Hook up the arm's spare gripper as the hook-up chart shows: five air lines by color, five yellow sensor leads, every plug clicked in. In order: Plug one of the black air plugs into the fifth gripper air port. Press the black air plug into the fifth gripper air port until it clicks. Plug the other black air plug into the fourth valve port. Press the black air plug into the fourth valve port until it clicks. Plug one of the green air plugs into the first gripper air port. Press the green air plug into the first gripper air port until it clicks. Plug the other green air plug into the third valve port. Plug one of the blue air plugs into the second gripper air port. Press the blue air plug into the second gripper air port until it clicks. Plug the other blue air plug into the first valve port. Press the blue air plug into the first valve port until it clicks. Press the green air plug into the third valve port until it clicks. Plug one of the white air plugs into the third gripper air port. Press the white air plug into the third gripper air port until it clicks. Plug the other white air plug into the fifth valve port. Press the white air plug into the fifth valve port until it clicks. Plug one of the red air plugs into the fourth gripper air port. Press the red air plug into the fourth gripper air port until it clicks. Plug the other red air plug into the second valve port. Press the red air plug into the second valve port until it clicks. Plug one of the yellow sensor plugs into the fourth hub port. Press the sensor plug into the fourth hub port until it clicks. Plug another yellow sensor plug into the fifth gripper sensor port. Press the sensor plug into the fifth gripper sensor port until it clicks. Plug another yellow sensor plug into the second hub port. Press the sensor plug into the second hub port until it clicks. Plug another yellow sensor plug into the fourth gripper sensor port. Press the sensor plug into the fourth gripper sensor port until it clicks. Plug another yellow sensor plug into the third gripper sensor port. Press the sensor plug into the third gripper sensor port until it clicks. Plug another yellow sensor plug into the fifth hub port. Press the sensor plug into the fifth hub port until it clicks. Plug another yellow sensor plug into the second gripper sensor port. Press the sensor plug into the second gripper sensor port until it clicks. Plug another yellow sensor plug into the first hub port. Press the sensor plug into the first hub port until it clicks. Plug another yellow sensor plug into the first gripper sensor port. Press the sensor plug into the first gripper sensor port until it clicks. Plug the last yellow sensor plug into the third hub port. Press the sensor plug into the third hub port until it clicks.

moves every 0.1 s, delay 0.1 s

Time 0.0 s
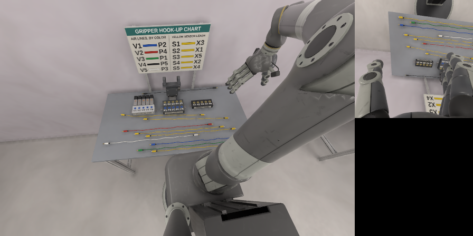C559 R591617373500600500401500485152t500408676i530590678m500590678r470590678e555522284

hold
Ri500503499r500503499
Ri500513494r500513494
Ri500520490r500520490
Ri500528482r500528482
Ri500522485r500522485
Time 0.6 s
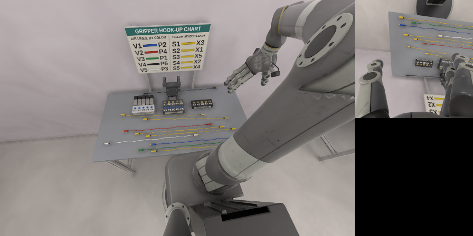C559 R591617373500600500401500485152t500408676i530605671m500590678r470605671e555522284

Ri500515489r500515489
Ri500507494r500507494
hold
Rt500501500i500501499m500499500r500501499
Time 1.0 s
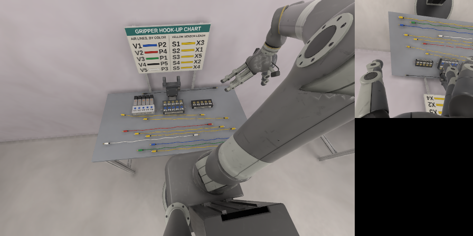C559 R591617373500600500401500485152t500407676i530623659m500590678r470623659e555522284

R497503499t500509500m500491500
R492507498t500512500m500488500
R485513497t500511500m500489500
R478520496t500509499m500490499
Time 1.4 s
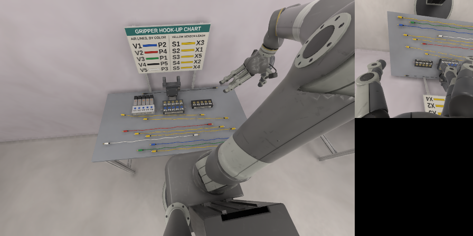C559 R588620372500600500401500485140t500417677i530622659m500580679r470622659e554522284

R478519496t500508499m500489499
R483514497t500507500m500489500
R491508498t500507500m500488500
Rt500507500m500488500
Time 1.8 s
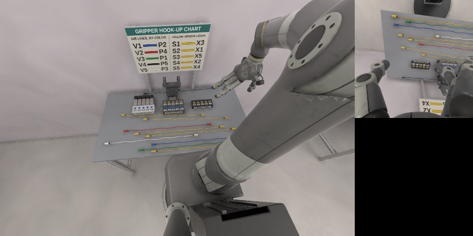C559 R580627371500600500401500485118t500426676i530623659m500567678r470623659e551521284

Rt500508500m500488500
Rt500508500m500488500
R499500500t500508500m500488499
Rt500509499m500488494
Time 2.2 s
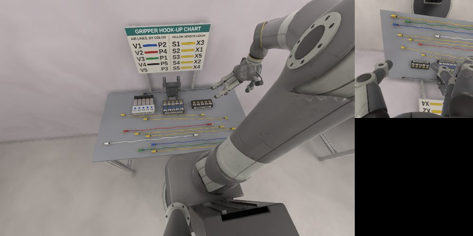C559 R580627371500600500401500485096t500434676i530623659m500553678r470623659e551521284

Rt500509499m500488488
Rt500510500m500487484
Rt500510500m500489488
Rt500510499m500489493
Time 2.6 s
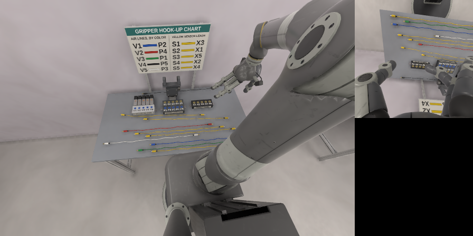C559 R580627371500600500401500485069t500443676i530623659m500536664r470623659e551521284

Rt500512493m500490498
R499501500t500512488m500494499
R497502501501502501500t500513484m500495500
R496504503502503502500t500512487m500497500
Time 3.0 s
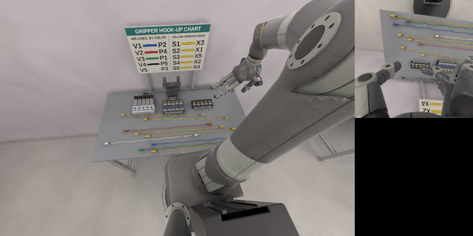C559 R579627371500600500401500485046t500456670i530623659m500526660r470623659e551521284

R495505503502503503500t500509493m500497500
R492506504502504504500t500507498
R491507505503506504500t500505500
R489509506503507505500t500505500
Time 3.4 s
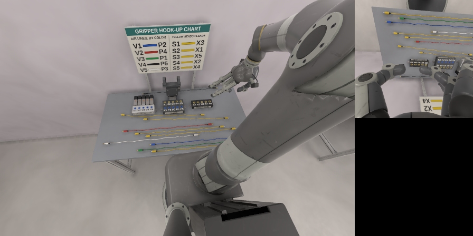C559 R576630372495600503401495491030t500469657i530623659m500523660r470623659e552521284

R487510506503508506500m500499500
R486510507504509506500t500504499i500500499m500495498r500500499
R486510508505510507500t500501500i500502498m500498499r500502498
R484511508505511508500t500503499i500500499m500495498r500500499
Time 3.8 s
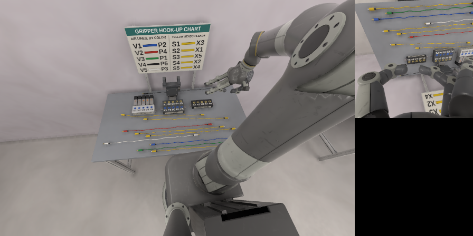C559 R570635376487599510401487504023t500474657i530621660m500520659r470621660e553522285

R485511509505513509500t500501500i500505496m500503501r500505496
R484511510504515509500e508502500
R484511510504516510500i500505496r500505496
R485511510504518510500i500504496r500504496
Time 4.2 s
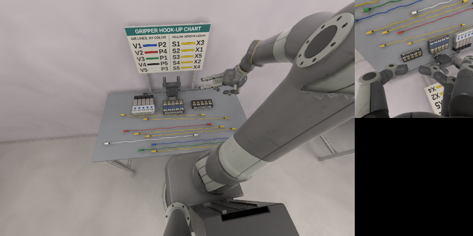C559 R564639379478596518406475521022t500475657i530621660m500521659r470621660e555522285

R487511511504520510500i500502498r500502498
R487511510503521511500
R489511509503522512500
R492511509502524512500e510502500
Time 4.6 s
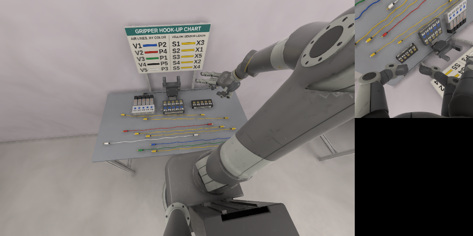C559 R556644385470590532424457549024t500475657i530625657m500522660r470625657e558523286

R494512507501525511500e511502500
R496513506500526511500e509502500
R499513504500528512500
R502514502499529512500
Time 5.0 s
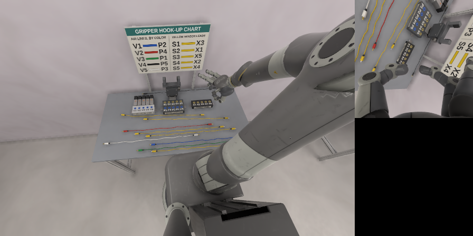C559 R554649388469585543453448571024t500475657i530625657m500522660r470625657e562524287

R505515499497530511500
R506515498496531511500
R507515497496532511500e512504499
R509514496496533511500e515505499
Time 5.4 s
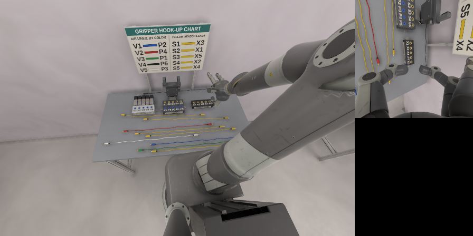C559 R556656389477582552500447585024t500475657i530625657m500522660r470625657e565525287

R511513496496534512500e512505500
R510512497495534512500e510505501
R509509498495534512500e510505502
R510507498496537513500e511505502
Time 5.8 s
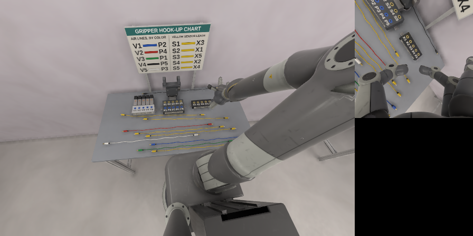C559 R561662387490583555555459573024t500475657i530625657m500522660r470625657e570527287

R510508497495541514500e513506502
R507504499496537513500e511506502
R504502499497533512500e509505503
R502501498497531511500e510505503
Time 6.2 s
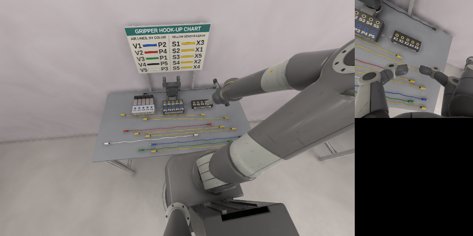C559 R564664386502586552590476536024t500475657i530625657m500522660r470625657e575529288

R501500498497531511500e510505503
R499499497497530511500e509506503
R497499496497529511500e509506502
R495499494496528511500e509506502
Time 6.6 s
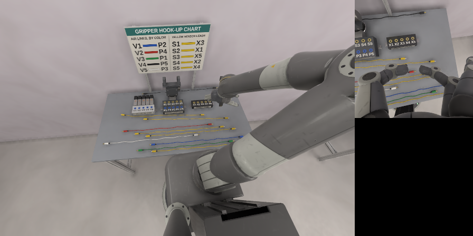C559 R565665385510589544599494489024t500475657i530625657m500522660r470625657e580532289

R494499492496527510500e509506503
R493499492496526509500e509505503
R491499491495524509500e508506503
R490498490495523509500e508506502
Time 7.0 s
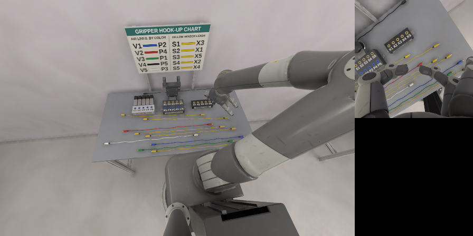C559 R562664381512594533582509444024t500475657i530625657m500522660r470625657e583534290

R490497489495522508500e508506501
R489497488494521507500e508506502
R489497488494519507500e508506502
R489496489494518506500e507505502
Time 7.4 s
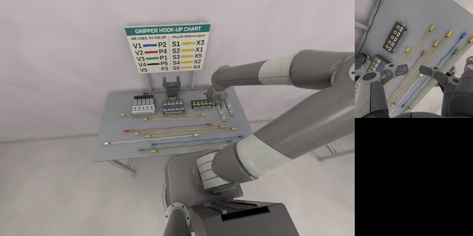C559 R557663375510597521557512419024t500475657i530625657m500522660r470625657e586536291

R489496489494516505500e506505502
R489496490495514505500e506505502
R489496491495513505500e506504501
R491496491495512504500e505504502
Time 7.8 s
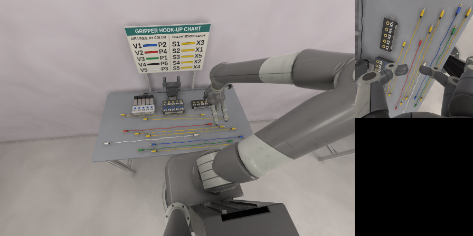C559 R552661370506599511534509406024t500475657i530625657m500522660r470625657e589538291

R491496491495511503500e505504502
R492496492496509503500e505503501
R493496493496508503500e504503501
R494496494496507502500e503503501
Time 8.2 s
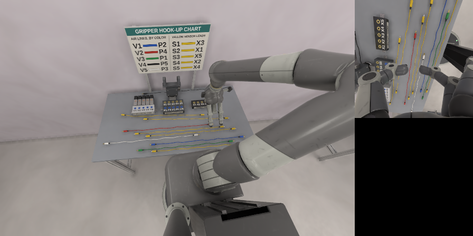C559 R548659366502600504518504402024t500475657i530625657m500522660r470625657e591539291

R495497496497505501500e502502501
R496498497498503501500e502501501
R497499498499502501500e502501500
hold
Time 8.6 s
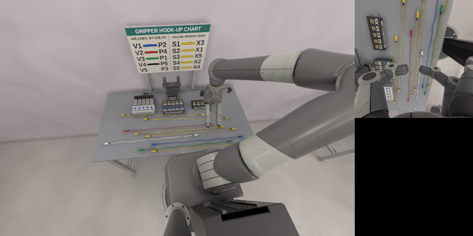C559 R546658364500600500511500401024t500475657i530625657m500522660r470625657e592540291

hold
hold
B500500503
B500500510
B500500519
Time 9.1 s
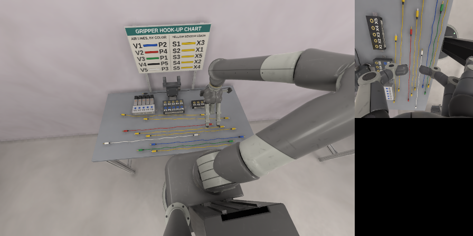C559 R546658364500600500511500401024t500475657i530625657m500522660r470625657e592540291

B500500527
R499500500 B500500535
B500500544
B500500551
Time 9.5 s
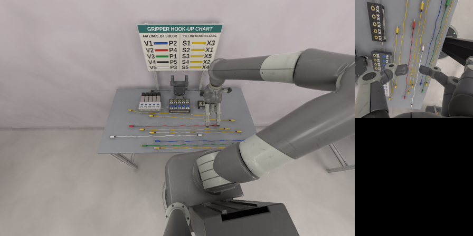C559 R546658364500600500511500401024t500475657i530625657m500522660r470625657e593540290

B500500557
R499499499 B500500563
B500500568
R499500500 B500500572
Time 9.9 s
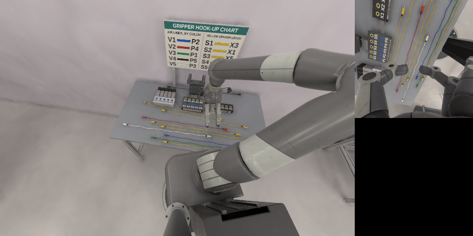C559 R546658364500600500511500401024t500475657i530625657m500522660r470625657e593540290

B500500575
B500500578
B500500579
B500500580
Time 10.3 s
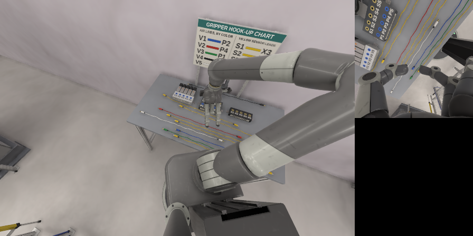C559 R546658364500600500511500401024t500475657i530625657m500522660r470625657e593540290

B500500579
B500500578
B500500575
B500500572
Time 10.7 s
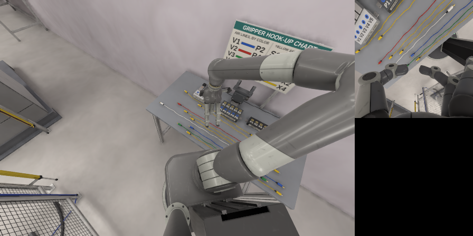C559 R546658364500600500511500401024t500475657i530625657m500522660r470625657e592540292

B500500567
B500500563
B500500556
B500500550
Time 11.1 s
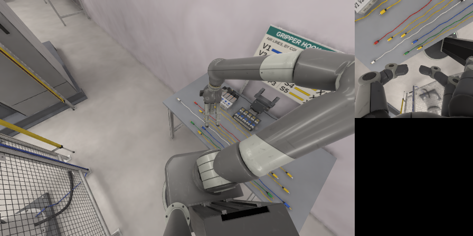C559 R546658364500600500511500401024t500475657i530625657m500522660r470625657e592540290

R501500500 B500500543
B500500535
B500500527
B500500518
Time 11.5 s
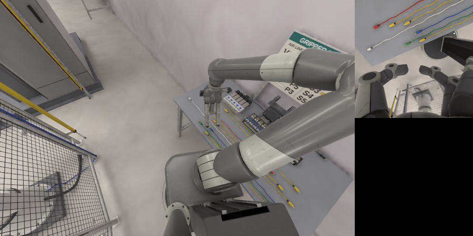C559 R546658364500600500511500401024t500475657i530625657m500522660r470625657e592540291

R501500500 B500500509
B504500503
B517500500
B532500499
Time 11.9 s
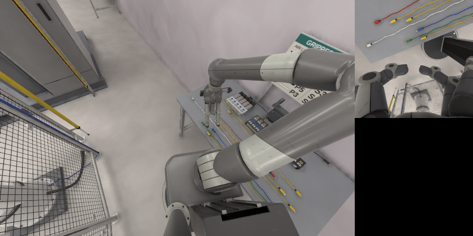C559 R546658365500600501511500401024t500475657i530625657m500522660r470625657e592540292

B543500499
B547500500
B543500500
B531500500
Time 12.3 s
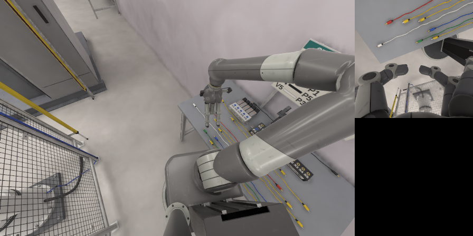C559 R546658364500600500511500401024t500475657i530625657m500522660r470625657e592540288

B515500499
B503500496
B499500490
B500500481
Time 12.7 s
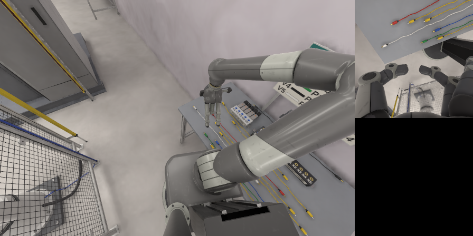C559 R546658364500600500511500401024t500475657i530625657m500522660r470625657e592540292

B500500473
R501500501 B500500465
B500500457
R501500499500501500500 B500500450
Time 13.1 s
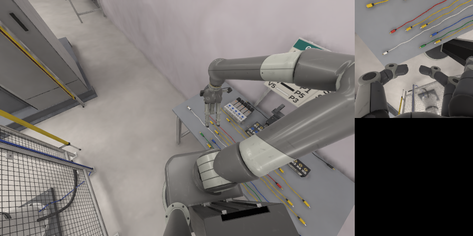C559 R546658364500600500511500401024t500475657i530625657m500522660r470625657e591540292

B500500444
B500500438
B500500433
B500500429
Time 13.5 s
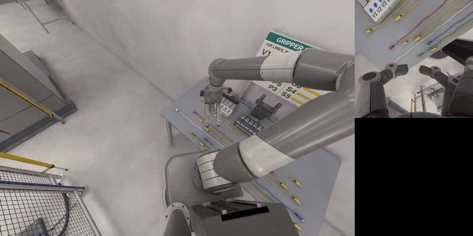C559 R546658364500600500510500400024t500475657i530625657m500522660r470625657e592540291

B500500425
B500500422
B500500421
B500500420
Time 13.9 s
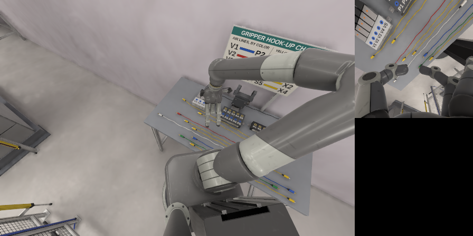C559 R546658364500600500510500400024t500475657i530625657m500522660r470625657e591540293

B500500420
B500500421
B500500423
B500500426
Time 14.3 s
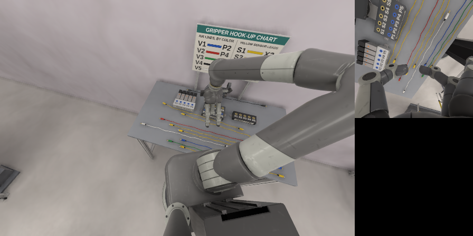C559 R546658364500600500510500400024t500475657i530625657m500522660r470625657e591540293

B500500430
B500500434
B500500439
B500500445
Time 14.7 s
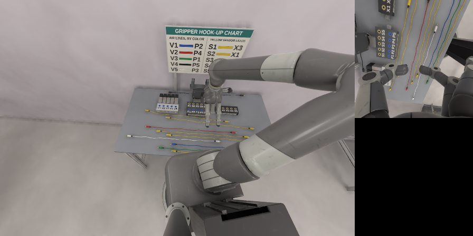C559 R546658364500600500510500400024t500475657i530625657m500522660r470625657e591540293

B500500451
B500500458
B500500467
B500500475
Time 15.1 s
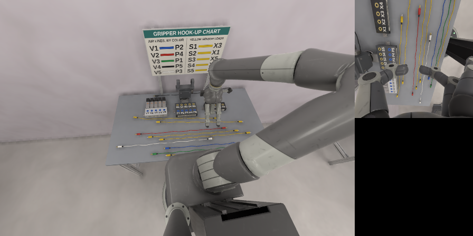C559 R546658364500600500510500400024t500475657i530625657m500522660r470625657e591540292

B500500482
R499500500 B500500490
hold
hold
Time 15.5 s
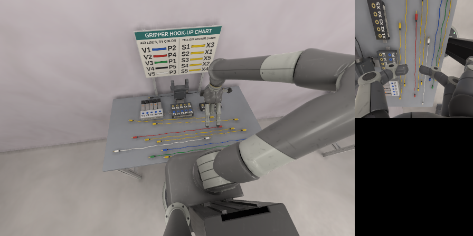C559 R546658364500600500510500400024t500475657i530625657m500522660r470625657e592540291

hold
R503502505501499499500 B500500500
R507504511502497497500
R512506520502494495500
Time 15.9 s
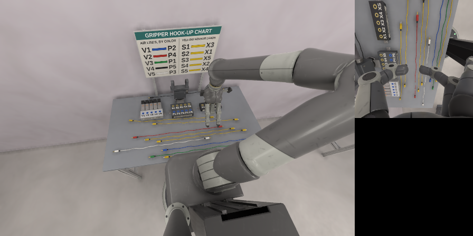C559 R547659366502600501511501401024t500475657i530625657m500522660r470625657e592540292

R516509528504492493500
R521511535505490491500
R524513540506489490500e503514525
R526514542507488489500e505516525
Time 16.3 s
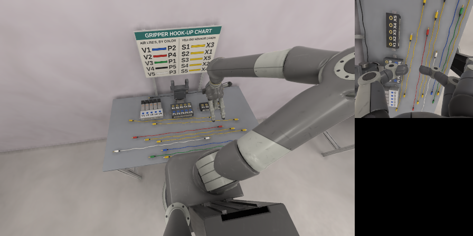C559 R555663379512599507525504403024t500475657i530625657m500522660r470625657e592543301

R526514542507488489500e504516524
R525513542507488489500e503517523
R525514543508488488500e504518522
R526514543508488488500e505520521
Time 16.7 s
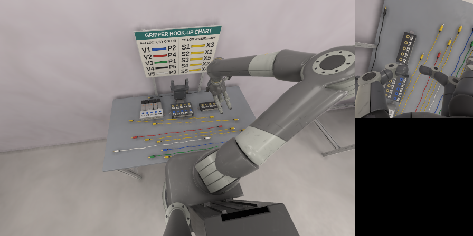C559 R566668396524595518541507409024t500475657i530625657m500522660r470625657e594551312

R526514542507487489500
R526514542507487489500
R526514542508488489500e507524517
R526514542508488489500e509527515
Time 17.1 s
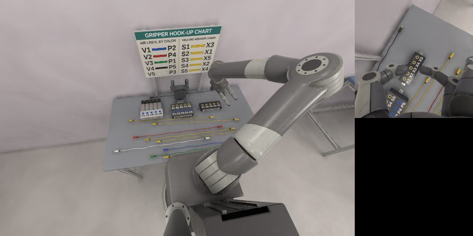C559 R579676418535587534561506421024t500475657i530625657m500522660r470625657e596561321

R527515542508488489500e509528514
R527515542508488489500e508528513
R527515541508488489500e509531512
R524518538507488490500e508533512
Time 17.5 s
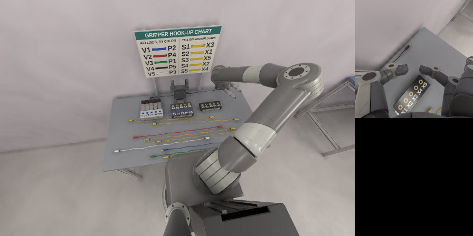C559 R591682437541577549575502434024t500475657i530625657m500522660r470625657e599574328

R522521535506490491500e507533511
R520526530505492493500e506536511
R516531525505493494500
R513535521504494495500
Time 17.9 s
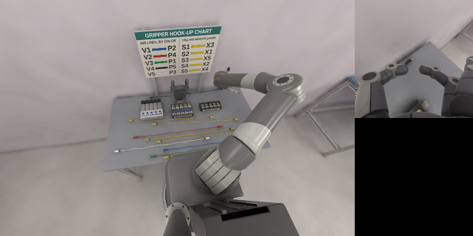C559 R600693452542568560584496445024t500475657i530625657m500522660r470625657e602588334

R512535518503496497500
R510532515503496498500
R509528512503497497500e501531504
R506520508502498498500
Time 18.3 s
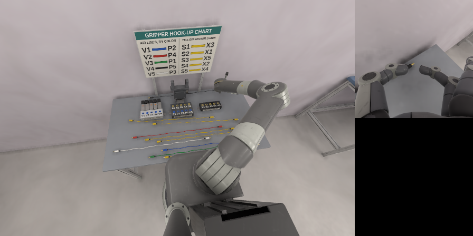C559 R605707460542563565587493451024t500475657i530625657m500522660r470625657e601603339

R503513505
R502506502501499500500
hold
hold
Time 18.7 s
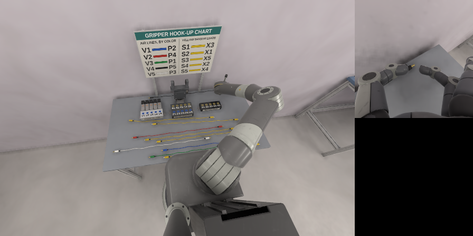C559 R607712462541562567588493453024t500475657i530625657m500522660r470625657e601610340

hold
R499502502t500496500m500505500
R499505503t500494500m500506500
R499509504t500495501
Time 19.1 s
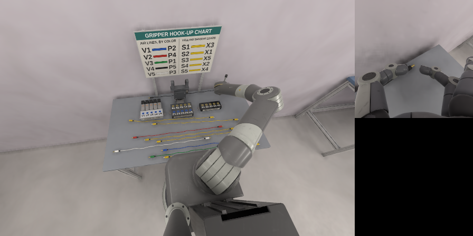C559 R606713463541562567588493453027t500474657i530625657m500524660r470625657e601611340

R499512505501501500500
R498514506
R498515506t500499500
R498515504
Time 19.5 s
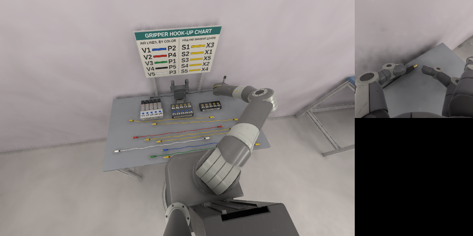C559 R606719465542561567587494452035t500470658i530625657m500528660r470625657e598615343

R499512502
R500510501
R500508500
R500507500
